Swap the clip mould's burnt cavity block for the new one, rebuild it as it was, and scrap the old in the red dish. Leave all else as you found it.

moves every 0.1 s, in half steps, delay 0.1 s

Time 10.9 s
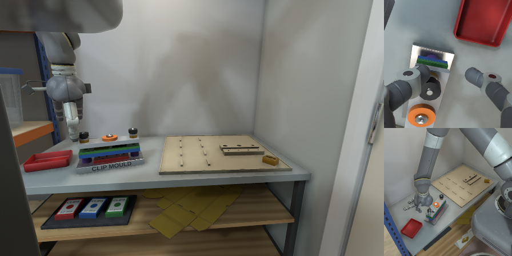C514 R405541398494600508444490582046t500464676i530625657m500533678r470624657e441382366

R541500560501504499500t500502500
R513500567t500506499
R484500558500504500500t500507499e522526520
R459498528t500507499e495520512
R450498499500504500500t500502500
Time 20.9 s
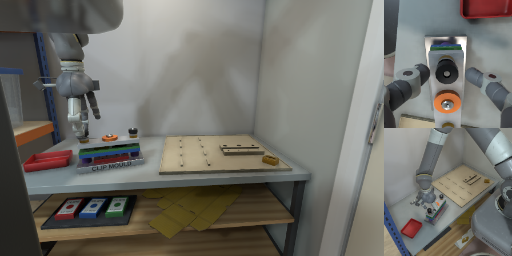C514 R412538397500600503468497595046t500464676i530625657m500533678r470624657e448382366

Rt500508498i500499501m500489497r500498502
Rt500503500i500499500m500498500r500501500
Rt500503499m500498499
Rt500514496i500498501m500482494r500497503
Rt500524491i500497502m500466485r500493506
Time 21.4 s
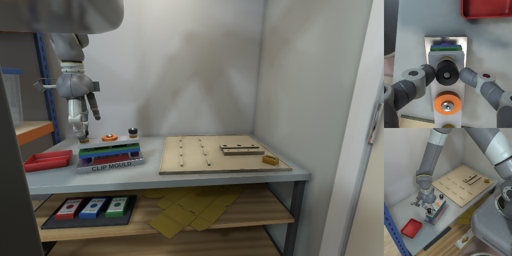C514 R412539397500600503468497595031t500471676i530621660m500525677r470625657e447382367

R500500500500494500500t500529488i500495504m500460480r500491508
R500500500500470500500i500495504r500491507
R500498500500446500500i500496503r500492506
R500498500499436501500t500526489i500497502m500463482r500494504
R500498500499438501500m500464483r500494504
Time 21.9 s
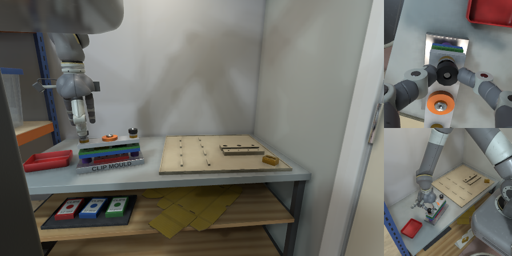C514 R412539397499600502448497585023t500475675i530611668m500521676r470613667e450383368

R500490500500462500500t500525489i500498501m500465483
R500482500500488500500t500525490i500498501m500465484r500495503
R500478500t500524490i500497502m500466484
R500480500i500495503r500496502
R500488500
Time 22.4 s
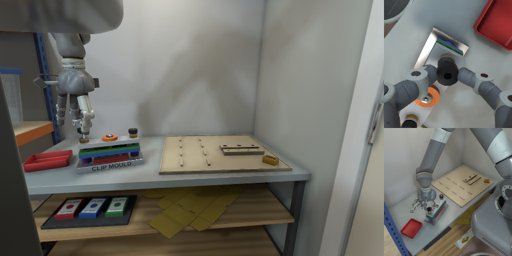C514 R412536397498600501425498566024t500475675i530607670m500522677r470605672e455382367

Rt500523491i500498501m500467485r500497502
Ri500498501r500496502
hold
R504500501500504500500t500522491i500498501r500499500
R516500506500520500500i500498501r500498500
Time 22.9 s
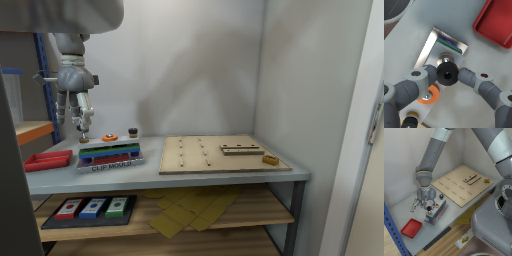C514 R412535397498600501425498566024t500475675i530603673m500522677r470600675e456381367

R529500510500538500500i500498501r500498501
R535512512500554500500i500498501r500496502
R532524512500558500500i500498501m500468485r500496502
R517530507500538500500
R504532501501514499500
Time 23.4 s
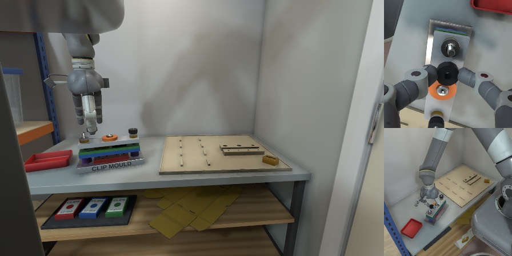C514 R419537400499600502456498590024t500475675i530600674m500522677r470596676e455381367

R500526500
R500518500
R500510500501500501500
hold
hold
